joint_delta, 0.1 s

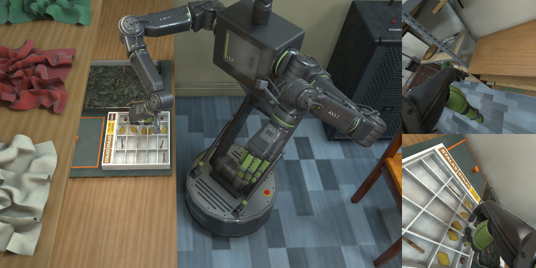R joints 91 24 -112 101 -110 102 -64, 441 -167 59, -31 -20 -93, 70 -71 -9, 6, tips 18 32 106, 18 63 108, 6 43 74, -10 40 66, -21 39 59. L joints 112 71 -74 101 86 -93 29, 463 376 385, 0 0 -100, -100 0 0, 96, tips 15 12 123, 21 -106 124, 4 -106 125, -13 -107 122, -28 -104 102. Torso joints 443. Base. Camera 1019 697 1231, -47 -44 -77, -72 69 5

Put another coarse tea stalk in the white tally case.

R521620467610434468506501t500500500i501500500m500500500r500500500l501501500 L499501499501500500500500 B500500500
